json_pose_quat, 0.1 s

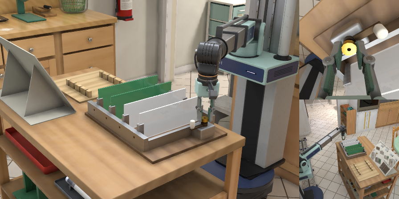R 765 418 87, 0 0 -100, 85 -53 0, 24. Base. Camera 1710 1287 688, -58 -72 -39, -78 62 1
{"arm": {"position": [0.765, 0.418, 0.087], "rotation": [0.000, -0.874, -0.485, 0.001], "gripper": 0.024}, "base": [0.000, 0.000, 0.000]}

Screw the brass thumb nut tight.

{"arm": {"position": [0.766, 0.418, 0.086], "rotation": [0.000, -0.924, -0.383, 0.000], "gripper": 0.000}}
